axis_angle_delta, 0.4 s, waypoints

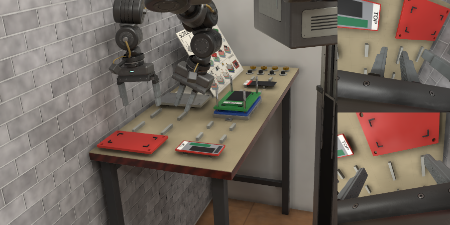R 535 -46 134, -7 4 -100, 86 -51 -8, 110. L 411 27 135, 37 -21 -91, 78 -46 42, 26. Base. Camera 520 1258 569, -5 -94 -35, -99 8 -9

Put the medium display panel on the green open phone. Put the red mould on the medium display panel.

right position: 5.4 0.9 -5.4; rotation: -0.07 0.01 1.00 0.5
left position: 5.7 0.5 -5.5; rotation: -0.16 -0.07 0.99 0.5
base: 0.0 0.0 0.0
